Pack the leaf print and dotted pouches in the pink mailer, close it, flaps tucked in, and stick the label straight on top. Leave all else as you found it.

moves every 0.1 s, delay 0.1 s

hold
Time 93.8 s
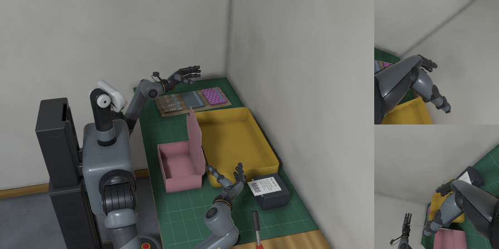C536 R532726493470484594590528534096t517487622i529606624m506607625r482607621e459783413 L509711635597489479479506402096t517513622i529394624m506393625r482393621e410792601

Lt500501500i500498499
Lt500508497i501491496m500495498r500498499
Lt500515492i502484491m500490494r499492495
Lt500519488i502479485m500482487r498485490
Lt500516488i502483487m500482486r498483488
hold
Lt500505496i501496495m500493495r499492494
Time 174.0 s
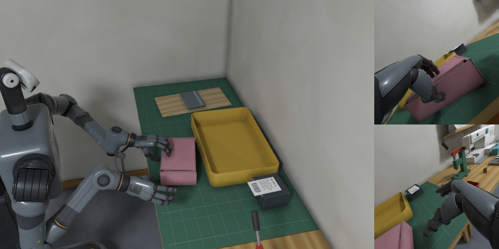C536 R476744491559553560571500430096t516489622i529605624m506605625r482605621e366774448 L472769559560580499420560503052t517488623i527419625m506418625r484419621e355741619

Lm500501500
hold
hold
L501499501
R500500501 L501497501500499500500
L501490502499498500500e503494503
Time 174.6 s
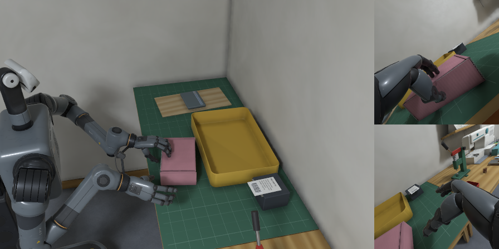C536 R476744490559553560571500430096t516489622i529605624m506605625r482605621e366774448 L472769559560580499420560503052t517488624i527419625m506419625r484419621e355742619

Rt500502501i500498501m500498500r500498500 L501483502499498500500t500501500i500498500m500499500r500498500e504490506
R502501500499499500500t500506502m500499500e504501494 L500474504499498499500m500498500e502488507
R505502501498499499500t500503501m500498500e511502489 L500468508497498498500t500502500i500498500m500497500r500498500e499486508
R511502502496498498500i500498501m500499500r500496500e520502483 L500468516494499498500t500503500i500497500m500497500r500497500e491480511
R516503503493497497500t500507502i500494502m500497501r501494500e529502477 L500473526491499499500i500498500r500498500
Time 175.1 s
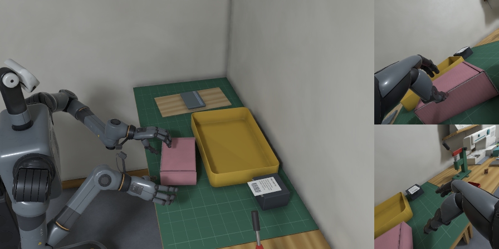C536 R477745491559554560572498431094t517493624i529603625m506603625r482603621e368774445 L472757562561579497421561498056t517489624i527417625m506417625r484417621e356737621

R523503505490495496500t500501500i500498500m500498500r500499500e536500475 L500481536487499500500t500504500i500496500m500496500r500496500
R529504506487494495500t500504500i500495500m500493500r500496500e536499482 L500487544483499501500i500498500m500498500r500498500
R532505506486494494500i499494499m500491499r500496500e533497488 L500490548482498501500t500505500i500496500m500496500r500496500
R532506507486493494500t500505499i500496499m500494499r501494500 L499492549482498502500t500502500i500498500m500498500r500498500
R533505507486493494500t500503499i500498499m500495500 L499493548482498503500t500505500i500495500m500495500r500495500
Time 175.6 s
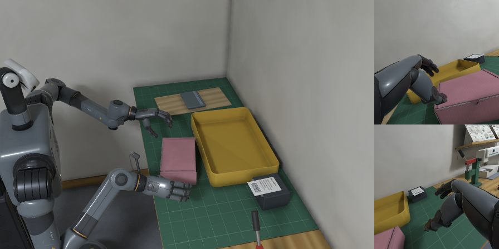C536 R492747494559561553577477441079t517498624i528593625m506594624r483596621e385774435 L472748583560576477420557480066t517494624i527412625m506412625r484412621e343724626

R534506507485493494500t500505500i500496500m500495501r501494500 L500493546482497503500t500502500i500498500m500498500r500498500
R535506507485493493500t500505500i499495500m500495500r500496500 L501493545483496503500t500506500i501495500m500494500r500495500
R535506507485493493500t500508500i499492500m500495500r501494500e532490490 L501493544483496504500t500503500i500498500m500498500r500498500
R535506508484492493500t500505500i500495500m500495500 L501493541484496504500t500506500i501494500m500494500r499494500
R535507508484492494500t500506500i500495500m500493500r501494500 L501493538485495504500t500502500i500497500m500497500r500497500
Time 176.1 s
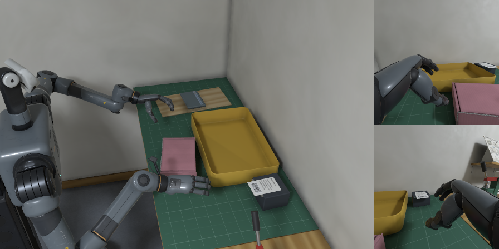C536 R511750497560568542580454461063t517507624i527586625m506587625r484588621e402771431 L472743607557569456419541459077t517500624i528407625m506407625r483407621e336714628

R536507508485493494500i500495500m500495500 L501494535485494505500t500505500i501494500m500494500r499494500
R535506508485492493500t500506500i499493500m500493500r501494500 L501494532486494505500t500503500i500497500m500497500r500497500
R535506508484492493500t500509500r501494500e528484497 L501495530487494505500t500506499i500497500m500495500r500495500
R535507508484492493500t500506500i499493500m500493500r501493500e528483499 L501495528488493505500t500503500i500498500m500497500r500497500
R535507509485492493500t500509500m500495500e527484503 L501494526488492505500t500505499i500496499m500495500r500495500
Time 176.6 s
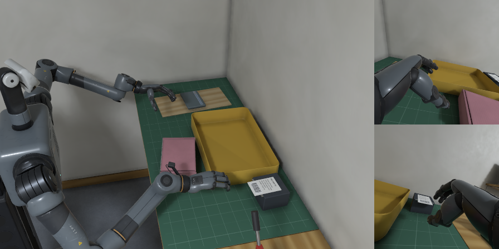C536 R530754501563572530577437489045t517516624i526578625m506578625r485579621e418763429 L473740625557560444421520442091t517507623i528400625m506399625r483399621e338701629

R534508509485492494500t500503500i500495500m500495500r501494500 L501495524489492505500i500496499m500496500
R530506507486493494500t500503500i500496500m500496500r501494500 L501495520490493504500
R525505507488494495500i500498500m500499500 L501496517492494503500
R518504506492495496500t500509498i500495499m500497499 L500498512494495503500
R511503504495497498500t500501500i500499500m500499500 L500498508497497502500
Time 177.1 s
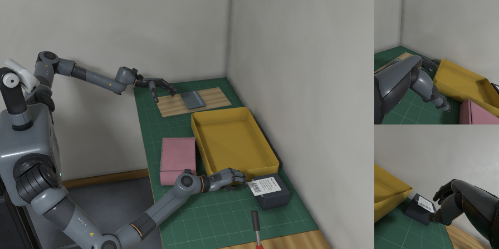C536 R547757505567571520570430515033t517522624i526571625m506571625r485570621e431755432 L473737636560554441428503430096t516511622i529395624m506395625r482396621e342691629

R505502502t500504500i500497500m500498500 L500499503499499501500
Rt500498501i500501501m500500501
Ri500501500
hold
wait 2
R505504501
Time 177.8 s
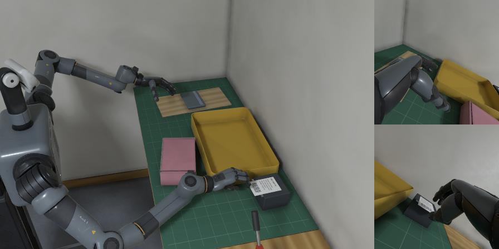C536 R549757505568571519569430518030t517524624i526570625m506570625r485570621e433754433 L473737637560553441430500429096t516511622i529395624m506395625r482396621e343690628

R511509502
R517514504500500499500
R521516505i500499500
R521515505
R520510505t500501500i500499500m500498499r500499500e510493519
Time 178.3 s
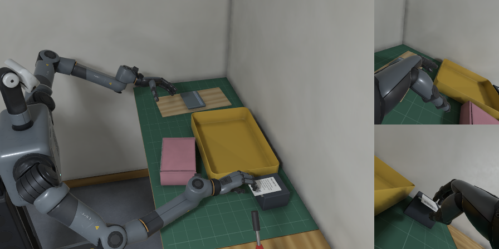C536 R557764507568571519568429518029t517524624i526570625m506570625r485570621e435754440 L473737637560553441430500429096t516511622i529395624m506395625r482396621e343690628

R517506505i500499500e510491516
R515503504t500503500i500498500m500496500r500496500e509492516
R510501503t500503499i500499500m500499500e506495512
R505500501t500507498i500497499m500498499r500495500e503497506
R500499500t500503500i500496500m500497500e500500501
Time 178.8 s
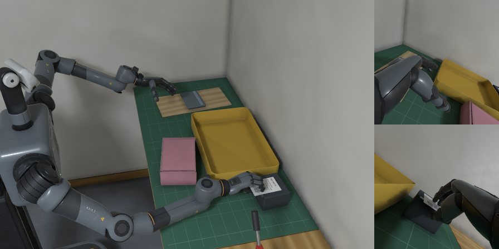C536 R565766509568571519568429518024t517527623i525568625m506567624r486566621e440750449 L473737637560553441430500429096t516511622i529395624m506395625r482396621e343690628

R497499499t500502500i500498500m500499500e499502497
Rt501506499i500496500m500498500e499502497
R499499499t500499500i500501500m500500501
Rt500503500i500498500m500498500 L500499500
R500500500t499498501r500497500
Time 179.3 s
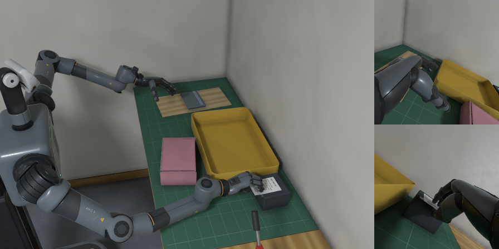C536 R564766509569570519568429518016t517532623i525564624m506565625r486564621e440751449 L473737637560553441430500429096t516511622i529395624m506395625r482396621e343690628

Rt499502501i500496500m500494500r501494500
Rt500502501i500496500r501494500
Rt500504500i500496500m500495500r501494499
Rt500505500i500496500m500494500r501494499
Rt500505500i500496501m500499500r500495500
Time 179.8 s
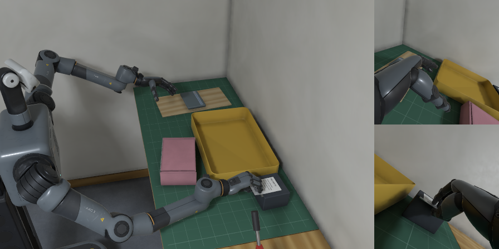C536 R565766509569570519568429518008t517534624i525559624m506559625r487556621e440751449 L473736637560553441430500429096t516511622i529395624m506395625r482396621e343690628

Rt500505500i500496500m500500499
Rt500502499i500499499m500497498r500499500
R501502500500500501500t501508497i500496498m500495499r500497499
hold
Rt501506498
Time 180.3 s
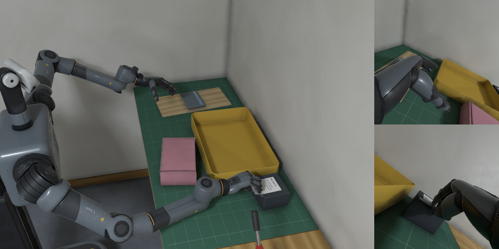C536 R564765509569570519568429518003t517538623i524556624m506557625r487554622e440751449 L473736637560553441430500429096t516511622i529395624m506395625r482396621e343690628

R501502500r500497498
Rt501505498m500496498r500496498
R502502500t501506498i500496498
Rt501507498m500496498r500497499
R501501500t501508498i500496498
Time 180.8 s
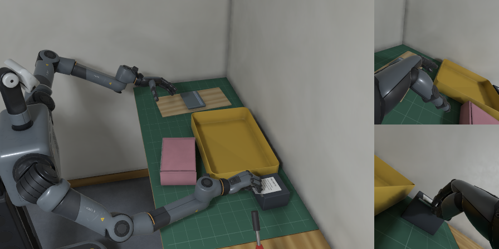C536 R565765509568570519568429519000t517539622i524555624m506556624r487553621e440750449 L473736637560553441430500429096t516511622i529395624m506395625r482396621e343690628

Rt501509498i500496499
Rt501509497i500495499m500496498
R501502500t501510497i500494498m500495498r500496498
Rt502511496
Ri500494498m500495498
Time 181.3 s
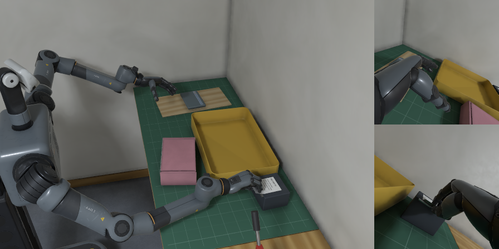C536 R565765509568570519568429519000t517540623i524554624m506555624r487553621e440750449 L473736637560553441430501429096t516511622i529395624m506395625r482396621e343690628

R501501500
R500499500
R499493499m500495498
R498484499
R497473499i500494498r500500501
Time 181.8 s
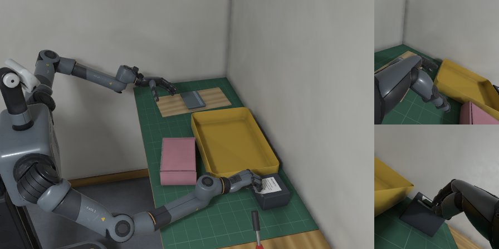C536 R565763509568571519568429518000t517541622i524554624m506554624r487550620e441750448 L473737637560553441430500429096t516511622i529395624m506395625r482396621e343690628

R496463498
R494458499
R490456502499501502500t501509497i499493497m500495498r500498499
R483459507499501504500
R474467513499501505500 L500500500
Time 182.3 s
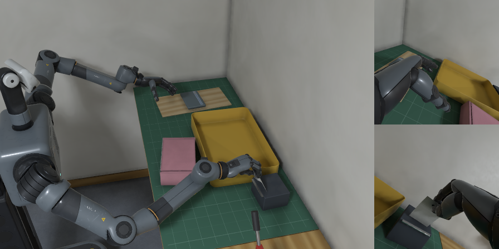C536 R561742509567572518570431518000t517541622i524554624m506554624r487550620e444744440 L473736637560553441430500429096t516511622i529395624m506395625r482396621e343690628

R466476520499501507500e504492495
R460483525499502508500e503495501
R457489528499502508500e502500508
R456492529499502507500e500504514 L499500500
R456495531499503505500e499506518
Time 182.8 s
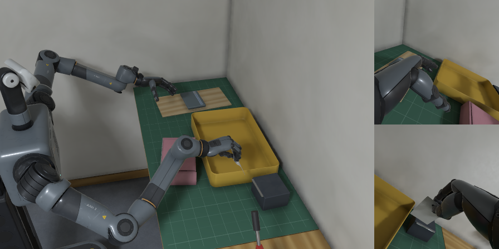C536 R540732521558580515578440517000t517541622i524554624m506553624r487549620e446741439 L473737637560553441430500429096t516511622i529395624m506395625r482396621e343690628

R456496532500504503500e498507521
R456500533501504501500e497509523
R457502533502505499500e495510525
R457505534503505497500e493511527
R458507535503506495500e491510528
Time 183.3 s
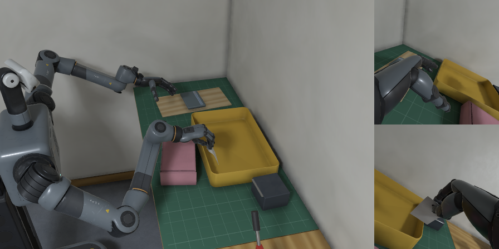C536 R517732538557581513581442510000t517541622i524554624m506553624r487549620e445745450 L473737637560553441430500429096t516511622i529395624m506395625r482396621e343690628

R459511535504507492500e489510529
R460513536505507490500e488509530
R462514534505506490500t501509497m500494497e488507529
R467512530505506490500
R475510523504505492500
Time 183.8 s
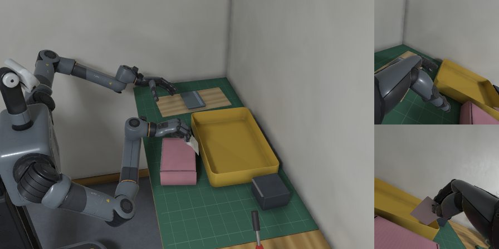C536 R496738557571570511571429495000t517541622i524554624m506553624r487549620e439750465 L473736637560553441430500429096t516511622i529395624m506395625r482396621e343689628

R483508516503503494500
R491505508502502497500
R496502503
hold
hold
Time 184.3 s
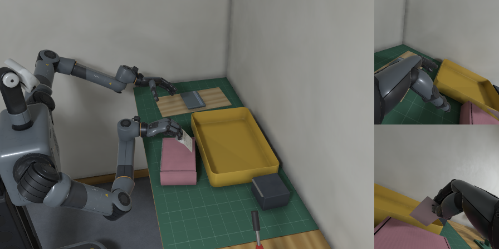C536 R489740563576564510565425489000t517541622i524554624m506553624r487549620e435751473 L473737637560553441430500429096t516511622i529395624m506395625r482396621e343689628

hold
R501502499498498500500
R501503500495497499500
R500505500492496499500
R500506500490495499500
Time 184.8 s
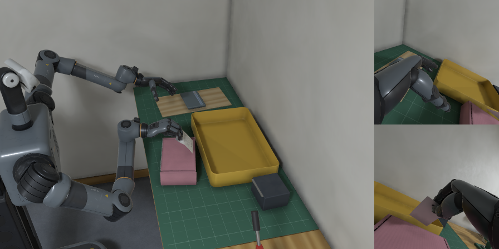C536 R490741563576564510564424495000t517541622i524554624m506553624r487549620e436751472 L473736637560553441430500429096t516511622i529395624m506395625r482396621e343689628

R500506499491495500500
R500504500493496500500
hold
hold
hold
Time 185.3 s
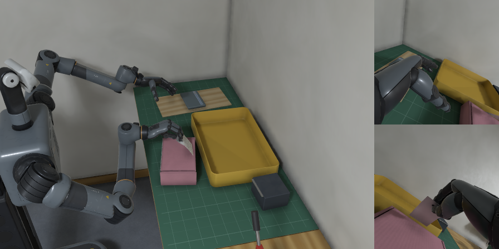C536 R490743563576564507564423508000t517541622i524554624m506553624r487549620e437751469 L473736637560553441430500429096t516511622i529395624m506395625r482396621e343689628

R500500498
R500500497
R500502496500501500500
R498504496
R496508497
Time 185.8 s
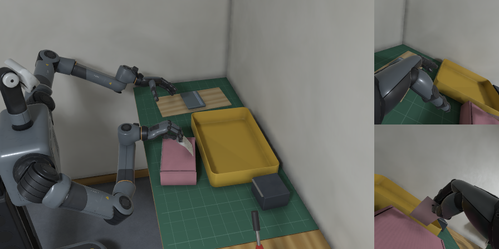C536 R489744562576564506564424508000t517541622i524554624m506553624r487549620e437751469 L473736637560553441430500429096t516511622i529395624m506395625r482396621e343689628

R493511498t500509497m500494496e499502497
R491513499
R490512500
R490513500
R490512500
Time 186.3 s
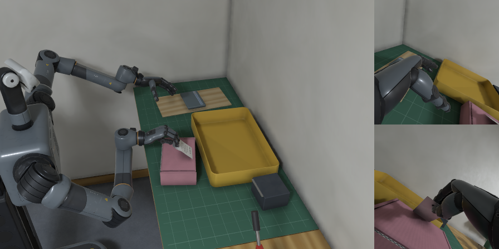C536 R485750561576564506564424508000t516541622i524554624m506553624r487549620e436753467 L473736637560553441430500429096t516511622i529395624m506395625r482396621e343689628

R491512499
R491513499
R492514500
R493514500t500506498i500495498m500495497
R493513500499500501500t500502499i500498499m500498499
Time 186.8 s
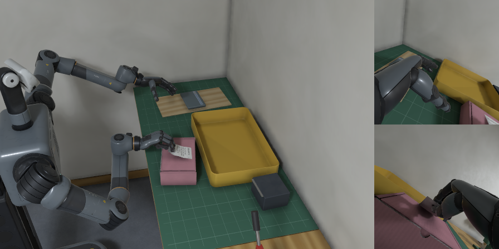C536 R480757561576564506564423508000t516541622i524554624m506553624r487549620e433756467 L473736637560553441430500429096t516511622i529395624m506395625r482396621e343689628

R495511500500500503500t500499500i500501500m500501500r500501500
R499507500500501507500t500499500i500501500m500502500r500502500
R502503500499501511500m500501500r500501500
R504500500499501514500t500499500i500501500m500501500r500501500e500499505
R505499500500501515500t500497500i500502500m500502500r500502500
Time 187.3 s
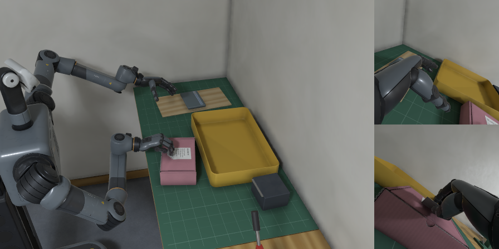C536 R479762561568573505573432508000t516540622i524555624m506555624r487551620e430758468 L473736637560553441430500429096t516511622i529395624m506395625r482396621e343689628

R506500500500502515500t500490500i501508500m500509500r499510501
R506500500499502515500t500493501i500503501m500504501r499506500
R506500500499502515500t500487501i501507501m500508501r499512501
R507500500500501515500t501490501m500504500r499507500
R506500500500501515500t501485500i501509500m500509500r499509500
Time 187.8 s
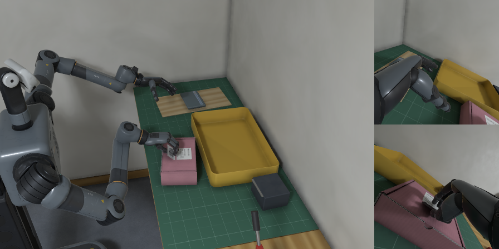C536 R482762561544590502589455505016t516530623i525562625m506563624r486562621e429757472 L473737637560553441430500429096t516511622i529395624m506395625r482396621e343690628

R506500500499502515500t501491501i500503500m500503500r500503500
R506500500499502515500t500488500i501506500m500506500r499507500
R506500500499501515500r500504500
R506500500500501515500t500490499i501508500m500508500r499508500e504491511
R505500500500502515500t500495500i500504500m500504500r500504500e509488508
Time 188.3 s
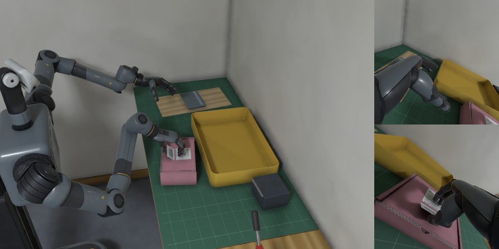C536 R484763561517599501598483504040t517514623i526571625m506571624r485571621e429755478 L473737637560553441430500429096t516511622i529395624m506395625r482396621e343690628

R505500500500502514500t500495500i500505500m500505500r500505500e513486506
R505501500499501512500t500496500i500505500m500505500r500505500e513486504
R504502500499501509500e510489501
R502504500500501505500t500497500i500504500m500504500r500504500e507494498
R499504499i501505500m500503500r500504500e505498496
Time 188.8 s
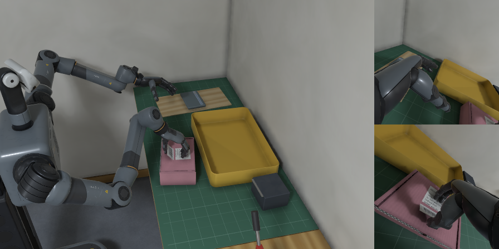C536 R486763561496600500600504501054t517508623i526577625m506579624r485579621e434748481 L473736637560553441430500429096t516511622i529395624m506395625r482396621e343690628

R498504499i501507500m500503500e504499495
R497504500t500499500i501510500m500505500r500504500e504498496
R497504500t500502500i501509500m500505500e504498496
R498504499t500500501i501512500m500507501r500505500e504498496
R498504499t500500501r500503500e504498496
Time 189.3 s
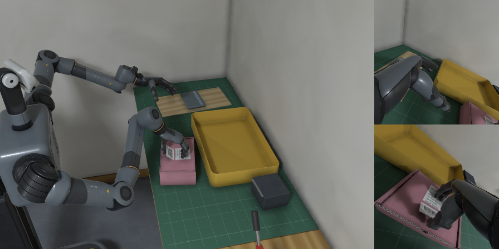C536 R484763561495600500600505501061t517507623i527584624m506585624r484585621e437746479 L473736637560553441430501429096t516511622i529395624m506395625r482396621e343690628

R498504499t500496500i501512499m500508500r500505500e504497496
R498504499t500498500m500507500r500503500e504497496
R498504499t500495500i501507500m500509501r500505500e504497496
R499503499i500499501m500509501e504497496 L502500500
R500500499i499495501m500509501e505496497
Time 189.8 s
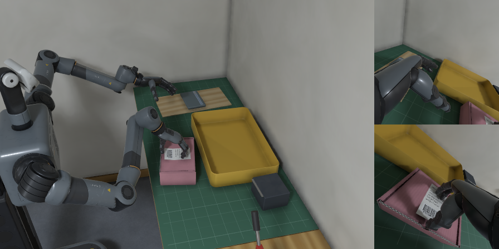C536 R482763561496600500600504501076t517502624i528599624m506591624r483591621e439744477 L473736637560553441430501429096t516511622i529395624m506395625r482396621e343690628

R503498499t501500500i500495501m500504501r500500501e506494497 L501501500
R505496500500500500500t500502500i500499500m500498500r500499500e507492498 L500501500
R506494501500500499500t500507501i500498501m500494500e508490498
R509495503500500497500t500511501i500495501m500494500r500499500e509488498 L499499500
R511498505500500495500t500499500i500499500m500499500e510486498
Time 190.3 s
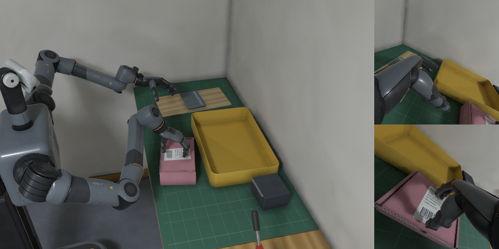C536 R485762561496600500600504501071t517505624i528593625m506592625r483591621e443741476 L473737637560553441430500429096t516511622i529395624m506395625r482396621e343690628

R510503505500500495500t500498500i500502500m500500499e508489497
R507507503501500497500t500503500i500499500m500498500e505493497
R503508502501500498500t500497499i500498499m500499500e503496496
R501508500t500501500i500499500m500499500e503498496
R500506499t500495499i500500499m500501500e502499497
